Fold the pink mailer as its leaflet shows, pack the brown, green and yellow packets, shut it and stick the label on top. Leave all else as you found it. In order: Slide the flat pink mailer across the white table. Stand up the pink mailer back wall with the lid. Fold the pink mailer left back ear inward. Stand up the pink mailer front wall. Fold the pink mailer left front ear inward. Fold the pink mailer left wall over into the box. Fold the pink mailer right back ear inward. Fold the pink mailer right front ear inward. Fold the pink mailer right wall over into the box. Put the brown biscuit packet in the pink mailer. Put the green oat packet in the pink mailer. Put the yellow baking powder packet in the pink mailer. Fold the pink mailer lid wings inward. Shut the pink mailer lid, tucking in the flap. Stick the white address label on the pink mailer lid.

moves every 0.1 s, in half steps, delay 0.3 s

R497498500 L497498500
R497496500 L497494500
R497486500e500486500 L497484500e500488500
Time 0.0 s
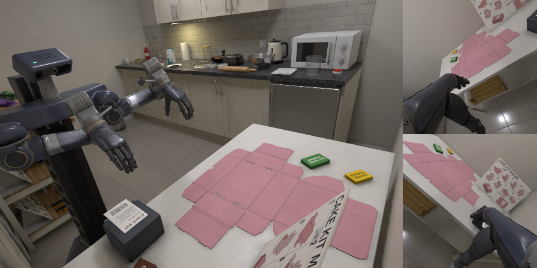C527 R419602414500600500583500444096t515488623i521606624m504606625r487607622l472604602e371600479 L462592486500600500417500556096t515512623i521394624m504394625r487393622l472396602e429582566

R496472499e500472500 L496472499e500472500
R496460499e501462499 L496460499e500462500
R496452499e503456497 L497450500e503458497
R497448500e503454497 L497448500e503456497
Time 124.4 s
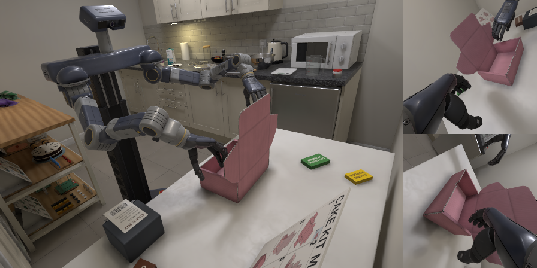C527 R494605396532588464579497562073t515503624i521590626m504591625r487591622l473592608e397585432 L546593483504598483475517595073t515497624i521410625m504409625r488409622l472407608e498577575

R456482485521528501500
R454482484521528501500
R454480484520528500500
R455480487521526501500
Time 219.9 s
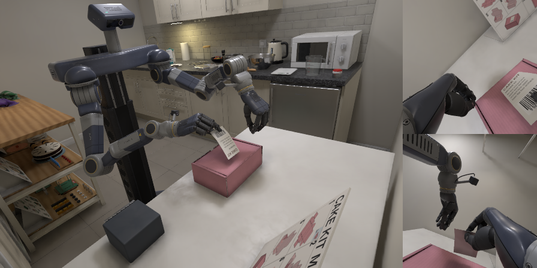C527 R503589431586549490542418462000t515542623i516555625m507544568r490542560l479541554e378622446 L536594437493599508436490576000t515459624i521449626m504451625r487449622l472447609e496574519

hold
R497522503500502500500 L490502496
R497546503 L483506489
R494550506500502500500 L480508486
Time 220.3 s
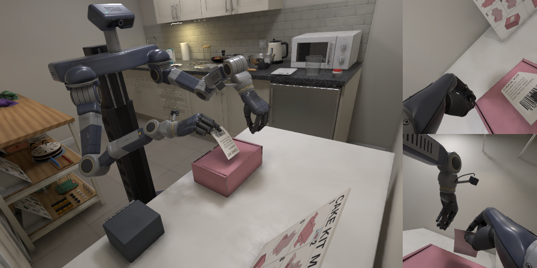C527 R503589431586549490542418462000t515542623i516555625m507544568r490542560l479541554e376619442 L536594437493599508436490576000t515459624i521449626m504451625r487449622l472447609e496574519

R490542507500502500500 L483508486
R490536510500502500500 L483508486
R490530510 L481508488
R490526510 L481508488
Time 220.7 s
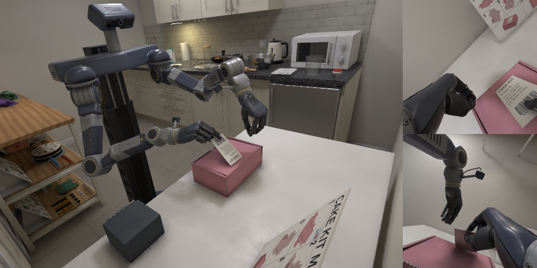C527 R502598432586550489542418461000t515542623i516555625m507544568r490542560l479541554e375624449 L533596435493599508436490576000t515459624i521449626m504451625r487449622l472447609e495574518

R490524507 L483506486
R492524506 L484508488
R493522504 L477508486e494498494
R496512504 L459512477
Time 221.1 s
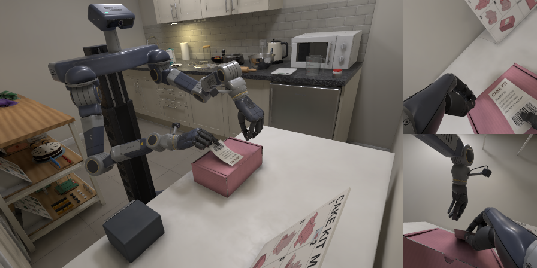C527 R500605434586549488542418461000t515542623i516555625m507544568r490542560l479541554e372628457 L530598431493599508436490576000t515459624i521449626m504451625r487449622l472447609e493575516

L439516466
L432520464
L439524468
L460532484
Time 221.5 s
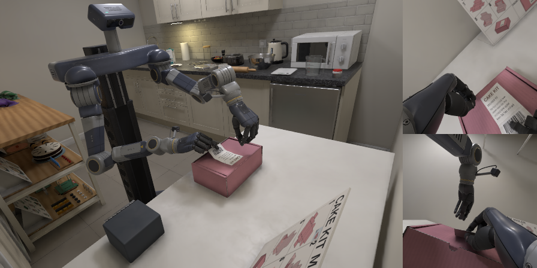C527 R500609434586549488542418461000t515542623i516555625m507544568r490542560l479541554e371630462 L523600426493599508436490576000t515459624i521449626m504451625r487449622l472447609e491575513

L483540500
L494536506
Rt501501500 L499526504
L499512504
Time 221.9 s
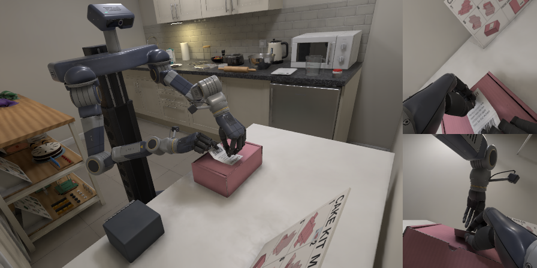C527 R499609434586549488542418461000t515542623i516555625m507544568r490542560l479541554e371629462 L512607421494599508436490576000t515459624i521449626m504451625r487449622l472447609e486579510

hold
L499508504
hold
hold
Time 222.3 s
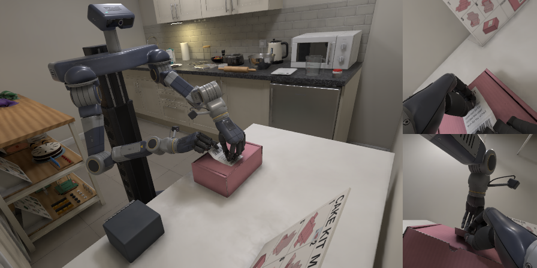C527 R499609434586549488542418461000t516542623i516555625m507544568r490542560l479541554e371629462 L512611421494600507436491576000t515459624i521449625m504451625r487449622l472447609e485582511

R500498500t500501500i500499500 Lt500497499
R500496500t500499500i500501500
R500496500t500498500i500502500 Li500501499
R500494500t500496500i500504500 Li500501500
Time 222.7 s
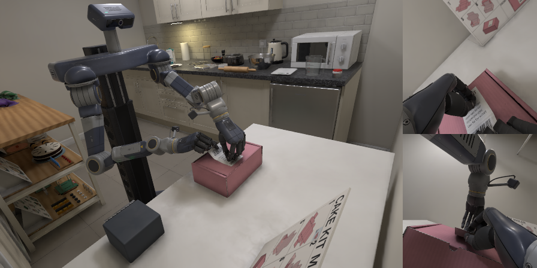C527 R499609434586549488542418461000t516542623i516555625m507544568r490542560l479541554e371629462 L512611421494600507436491576000t514459624i521450625m504451625r487449622l472447609e485582511

R499494501t500495500i499505500
R499494501t500483500i499513500m500500502r500500502l500500502
Rt499480500l500499504
R499496501t499481500m500500502r499500503
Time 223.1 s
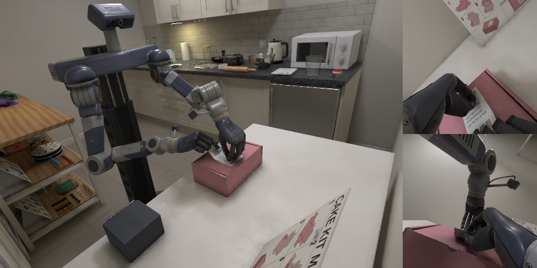C527 R500608434586549488542418461000t516540623i516558625m507544568r490542560l479541554e371629461 L512611421494600507436490576000t514459624i521450625m504451625r487449622l472447609e485582511

R497492503t500487500m500500502l500499503 Lt501497499
R496492504m500500502r500500502 Li501499500
R497494506m499500504r500500502 Lt501497499
R497494506m499500502
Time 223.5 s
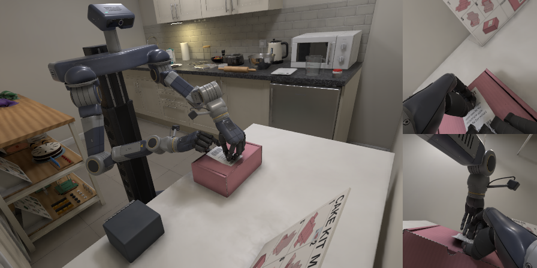C527 R500607434586549488542418461021t514521623i515570625m507544570r490541563l479540558e371629461 L512611421494600507436490576000t514460624i521451625m504451625r487449622l472447609e485582511

R497494506t502498501m500500502r500499501 Lt502489496i500501499m500501499
R496494504t503500501m500500501r500499501e498496487 Lt504474488i499509495m500505497
Rt501505501e498496487 Lt506461478i498516490m500509495
Rt500507500 Lt507462478i497517490
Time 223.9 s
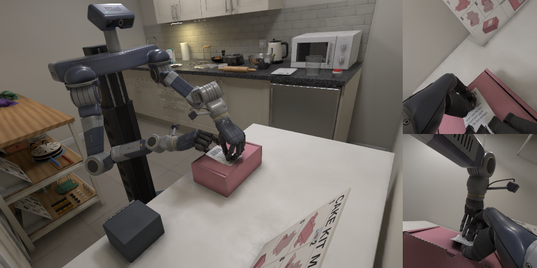C527 R500606434586549488542418461027t514516624i515571625m506544573r490541565l479539559e371629460 L512611421494600508436490576000t514461624i521453624m504451624r487449622l472447609e485582511

Lt507467480
Lt507472482i498516491
Lt508471483i498517491
hold
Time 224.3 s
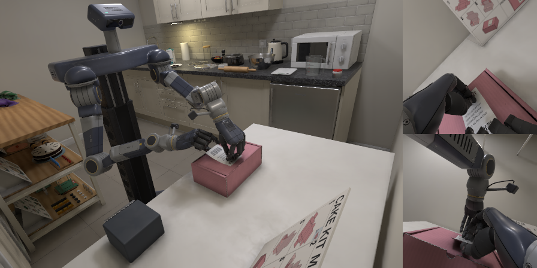C527 R499606434586549488542418461022t516520625i515571625m506544574r490540566l479539559e371628458 L511611421494600508436490576000t512450620i521454623m502451624r487449622l472447609e485582511

Lt507475484i499515492m503508496
R501500501 Lt504488493i500507497m502504499
Lt503493495i501505498m502503499
Lt501498498i501502500m501503500
R499498501 Lt499506501i500496502m500500501
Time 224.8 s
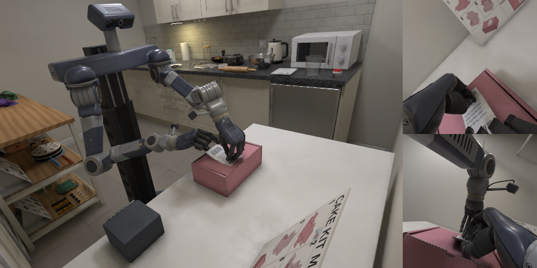C527 R499606434586549488542418461020t516522624i515571625m506544574r490540566l479539559e371628458 L511611421494600508436490576000t512450621i520454624m503450624r487449622l472447609e485582511

Lt499506501m500499501
R493494507 Li501496501
R482486516 Lt499505500i502496501
R471486527t500508500i500493500 Li502495502m499498502
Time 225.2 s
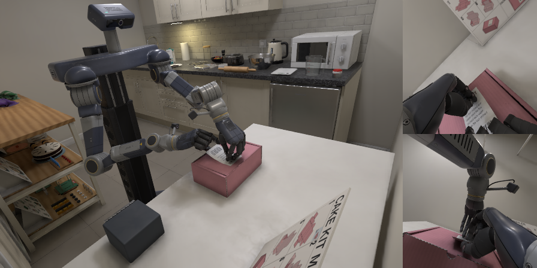C527 R499606435586549488542418461020t516522624i515571625m506544574r490540566l479539559e371628458 L512611421494600508436490576000t513453620i523454624m503451624r487449622l472447609e485582511

R462492536t500502500i500499500 Lt498504501
R458498537t500505499i500496499m500500498r500500498l500500498 Lt498504501i502494502m499497502
R460502536t500504500i500496500m500500501r500500501l501500500 Li502494502
R465504533t499504500i499498500m500500501r500500501l500500501
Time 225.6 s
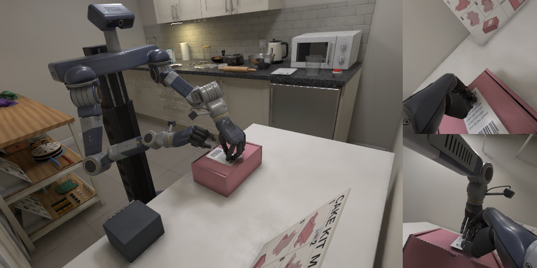C527 R494604440586549488542418461014t516526624i516567625m506544574r490540566l479539559e366630463 L512611421494600508436490576000t513455620i523454624m503452624r487449622l472447609e485582511

R478502523i499498501m500500501 Li502494502
Ri499500500
Rt501505499i501495499m500500498r500500498l501500498
Rt501500500i500499500m500501500r500500499l501500500 Lt498504500
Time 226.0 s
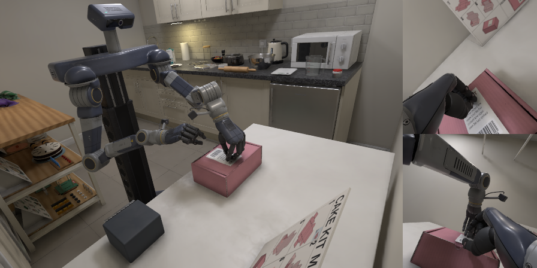C527 R487604446586549488541418461010t515530624i515565625m506543574r490540566l479539559e361632472 L511611421494600507436490576000t513455620i523453625m503451625r487449622l472447609e485582511

Rt501503499i501496499m500500499r500500499l500500499
Rt500499501i500501501m500500501r500500501l500500501 Li502495502
R499510499t500501500i500498500
R500538497t500504499i500496499m500500498r500500498l500500498
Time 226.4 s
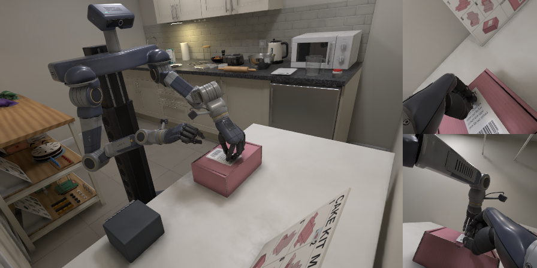C527 R486604446586549488542418461007t516532624i515563625m506544573r490540565l479539559e361632473 L511611421494600507436490576000t512456619i523453625m503451625r487449622l472447609e485582511

R500558497t499500500i499500500m500500501r500500501l501500500
R503558497m500500501r500500501l500500501
R503554497 Lt498501501
R506542494i500501500 Li501497501
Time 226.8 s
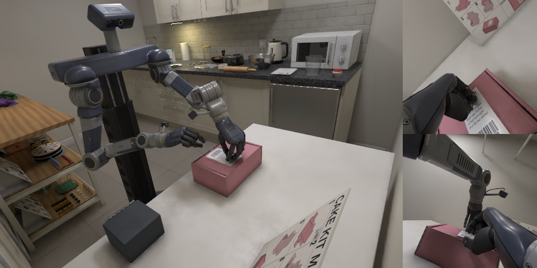C527 R487610446586550488542418461003t516534623i516559625m506544573r490540565l478539558e360632476 L512611421494600507436490576000t512458619i524453625m503451625r487449622l472447609e485582511

R508528491 Li500497501
R507516496 L501510496i499498501
L501514487
L503516480t499500500
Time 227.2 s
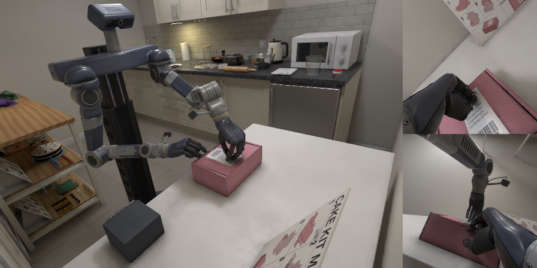C527 R488620444586549488541418461006t515532624i515562625m506544574r490540566l478539560e360632482 L511611421494600507436490576000t512458620i524452625m503451625r487449622l472447609e485582511

L502518477
L490520496
L472520520t499499500i501495502
L457520536
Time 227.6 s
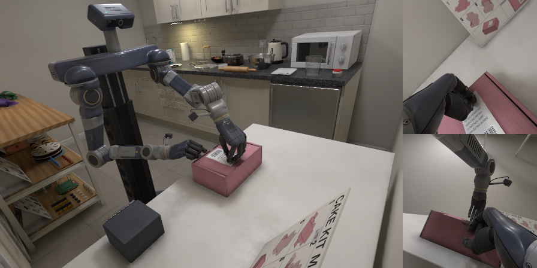C527 R489621444586549488542418461006t515532624i515562625m506544574r490540566l478539560e361632482 L512611418494600508436490576000t511460620i522455624m503453624r487449622l472447609e484580508

L451522545
L453522546e508544532
L454524547e506538531
L454526547t500491497i499506498m500502500
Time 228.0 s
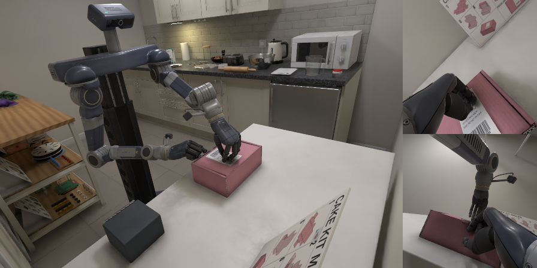C527 R489622443586550488542418461006t515532624i516562625m506544574r490540566l478539560e361632482 L506611421495600506436492577000t511459620i522452625m503450625r487449622l472447609e484584511

R500500503 L455524543t502477488i497514493m500506497
L467518532t502477488
L485512519t501488494i499506497m501502500
L496506510t500497498i501500500m501501501
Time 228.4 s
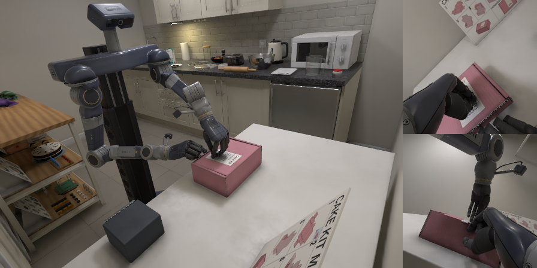C527 R489621443586549488542418461006t515532624i516562625m506544574r490540566l478539560e361632482 L497612429495600506436492577000t511456620i522453625m503450625r487449622l472447609e486592517

L499502507t499506501i501495502m500499502
Ri499501501 L500498506t499505501m500499502
L499494504
L508482500
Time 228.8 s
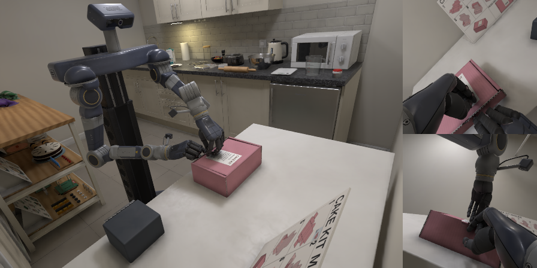C527 R489621444586549488542418461006t515532624i516562625m506544574r490540566l478539560e361632483 L494612432494600507436491576000t511455619i522455624m502449625r487449622l472447609e485594518

L522464491t502491497i499505498m501503498
L545470482t504476490i498513494m501508496
L565490474t501508503i500498501m501500500
L574502469t501510504
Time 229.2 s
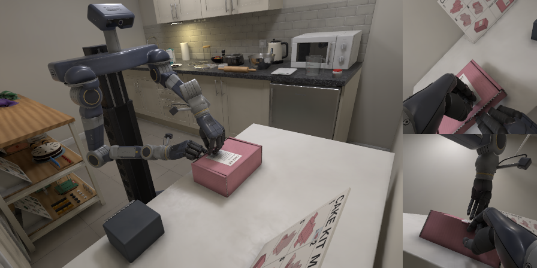C527 R489621444586550488542418461006t515532624i515562626m506544574r490540566l478539560e361632483 L496609432493599508436490576000t510459620i522451625m502448626r487449622l472447609e486593518

L576504468t500509504
L559510476t500505502
L535518487t501501501
Ri499502499 L515524493t502500501
